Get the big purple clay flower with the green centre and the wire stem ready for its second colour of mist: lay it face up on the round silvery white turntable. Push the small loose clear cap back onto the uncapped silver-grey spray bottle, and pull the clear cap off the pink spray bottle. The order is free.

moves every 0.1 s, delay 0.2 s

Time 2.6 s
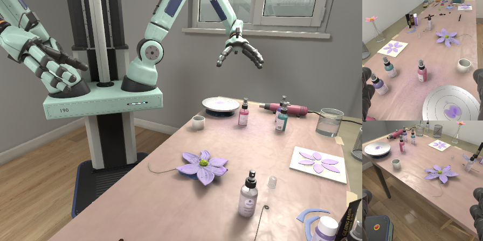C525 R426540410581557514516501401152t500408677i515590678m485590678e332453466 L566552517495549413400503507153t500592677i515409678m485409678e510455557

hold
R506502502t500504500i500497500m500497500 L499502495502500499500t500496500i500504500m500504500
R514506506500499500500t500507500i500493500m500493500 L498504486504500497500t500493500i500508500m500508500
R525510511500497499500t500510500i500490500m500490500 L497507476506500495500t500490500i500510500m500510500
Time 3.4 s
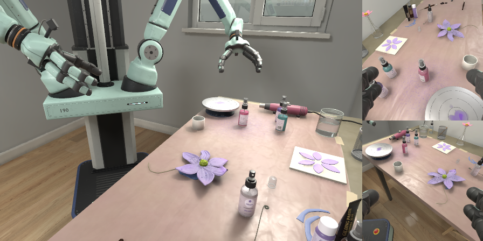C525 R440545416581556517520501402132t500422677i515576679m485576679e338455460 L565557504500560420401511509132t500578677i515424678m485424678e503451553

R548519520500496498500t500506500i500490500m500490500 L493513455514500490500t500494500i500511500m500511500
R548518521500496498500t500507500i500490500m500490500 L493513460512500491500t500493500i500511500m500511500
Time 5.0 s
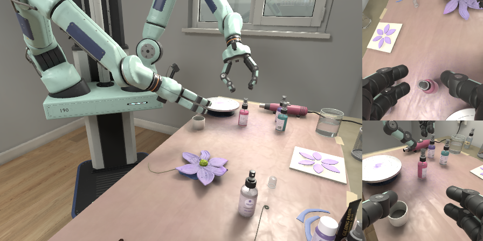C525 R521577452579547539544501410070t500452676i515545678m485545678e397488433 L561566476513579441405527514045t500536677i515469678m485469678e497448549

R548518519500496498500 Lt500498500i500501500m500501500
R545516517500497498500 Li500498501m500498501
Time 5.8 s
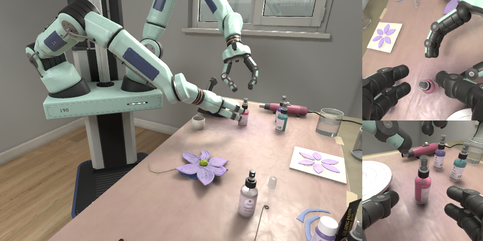C525 R550588466577544547552500415074t500451677i515547678m485547678e423507442 L561566477513579441405527514040t500532677i515469678m485469678e497448549

hold
Li500501500m500501500
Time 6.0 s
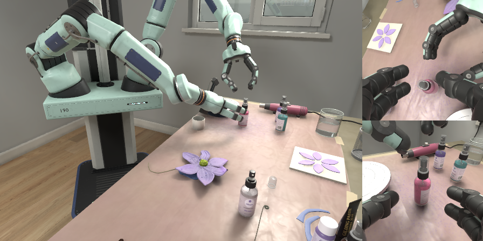C525 R551589466577544547552500415074t500451677i515547678m485547678e425508443 L561566477513579441405527514040t500532677i515469678m485469678e497448549

R504503502t500504500i500496500m500496500 L500501500t500497500i500504500m500504500
R510507506t500505500i500495500m500495500 L501504499t500496499i500503499m500503499
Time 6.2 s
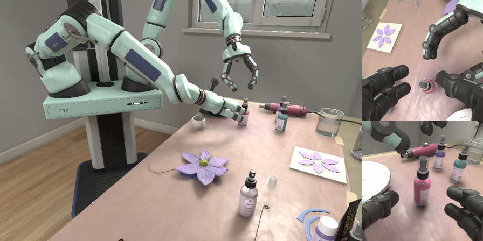C525 R551589466577544547552500415074t500451677i515547678m485547678e425508442 L561566477513579441405527514040t500532677i515469678m485469678e497448549

R515511509t500505500i500495500m500495500 L503507499t500499500i500502500m500502500
R517514511t500505500i500495500m500495500 L504509498t500499500i500502500m500502500
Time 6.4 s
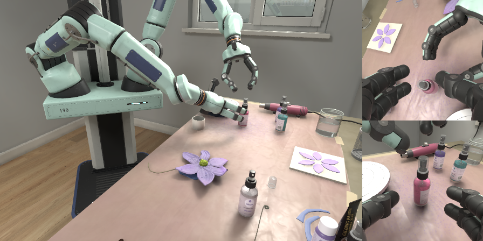C525 R553590467577544547552500415068t500454677i515545678m485545678e426510443 L561567476513579441405527514036t500530676i515472678m485472678e498449549

R518514511t500505500i500495500m500495500 L504509498t500495499i500505499m500505499
R518514511t500505500i500495500m500495500 L504510498t500499500i500501500m500501500
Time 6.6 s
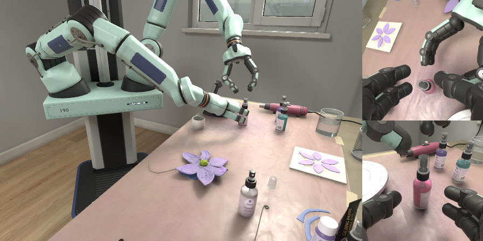C525 R557593469577544547552500415063t500457677i515542678m485542678e430514446 L562569476513579441405527514035t500530676i515473678m485473678e500450549

R516513509t500505500i500495500m500495500 L505510498i500499500m500499500
R513510508t500505500i500495500m500495500 L504509498
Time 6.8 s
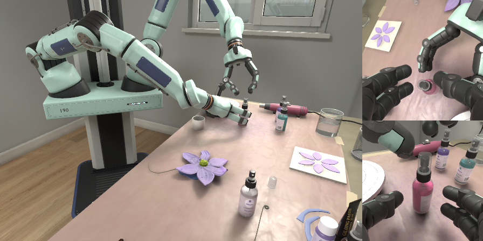C525 R560595471577544547552500415059t500459677i515540678m485540678e431515447 L563571476513579441405526514030t500527676i515475678m485475678e501450549

R509506505t500505500i500495500m500495500 L503508499
Rt500505500i500495500m500495500 L501507499
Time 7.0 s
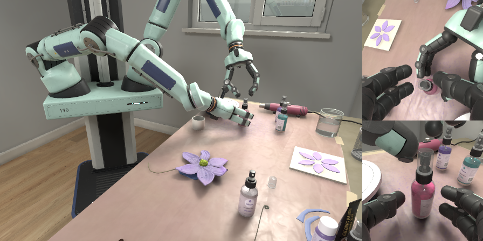C525 R563598473577544547552500415053t500462677i515537678m485537678e434519449 L564573475513579441405526514032t500528676i515474678m485474678e504451548

Rt500505500i500495500m500495500 L501507500
Rt500505500i500495500m500495500 L500506500
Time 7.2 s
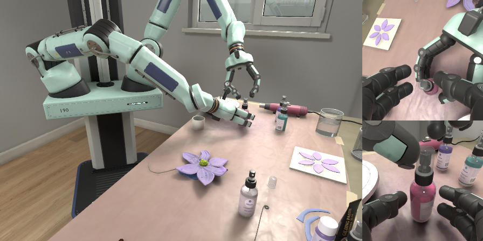C525 R565599474577544547552500415045t500466677i515533678m485533678e436522451 L565575475513579441405526514033t500528676i515473678m485473678e506452548

Rt500505500i500495500m500495500 L500506500
Rt500505500i500495500m500495500 L500506500
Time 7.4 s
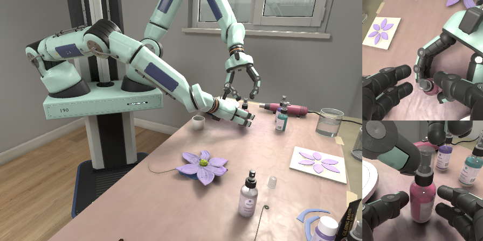C525 R565599474577544547552500415041t500468677i515531678m485531678e436522451 L565576475513579441405527514033t500528676i515473678m485473678e507453548

Rt500505500i500495500m500495500 L500506500
Rt500500499i500499500m500499500 L500506500
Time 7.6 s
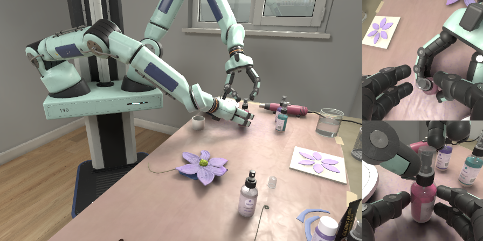C525 R565599474577544546552500414035t500471677i515528678m485528678e436521451 L565577475513579441405527514033t500528676i515473678m485473678e508453548

Rt500506498i500496499m500496499
Rt500511496i500493497m500492497 L500501500
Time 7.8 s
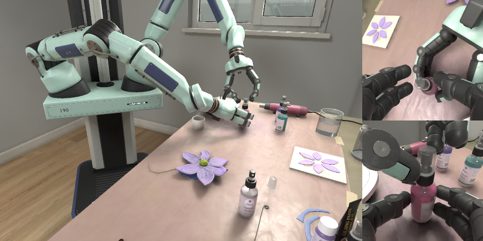C525 R565599474577544546552500414034t500471677i515527678m485527679e436521451 L565579475513579441405527514033t500528676i515473678m485473678e510454548

Rt500515495i500490496m500489496
Ri500490497
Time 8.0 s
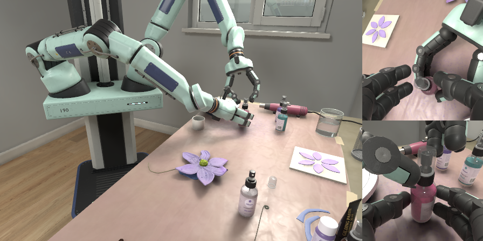C525 R565599474577544546552500414033t500472676i515527678m485527678e436521451 L565579475513579441405527514033t500528676i515473678m485473678e510454548

Rm500490497
L500500499t500497500i500503500m500503500
